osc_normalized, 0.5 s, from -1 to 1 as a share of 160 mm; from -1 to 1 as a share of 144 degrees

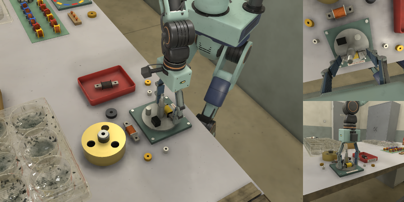R 486 122 42, 0 -1 -100, -39 -92 1, 91. Base. Camera 1084 451 755, -59 -39 -71, -59 80 5

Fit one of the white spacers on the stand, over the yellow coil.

[-0.002, -0.004, 0.138, 0.000, 0.000, -0.001, -0.42, 0.000, 0.000, 0.000]
